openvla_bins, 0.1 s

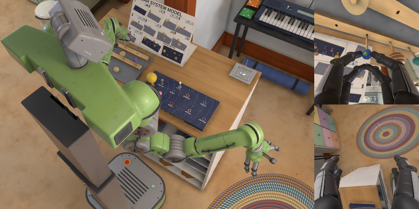R 436 230 1229, 45 49 75, -67 74 -8, 126, tips 18 -74 147, 18 74 147, -18 74 147, -18 -74 147. L -196 -409 1773, 16 -2 99, -97 -19 15, 19, tips 18 18 146, 18 -17 146, -18 -5 146, -18 4 146. Base. Camera 2260, -3 -52 -85

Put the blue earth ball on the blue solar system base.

128 128 128 128 128 128 255 128 128 128 128 128 128 128 128 128 128 128 128 133 126 121 128 129 129 7 128 128 128 128 128 128 128 128 128 128 128 128 128 128 128
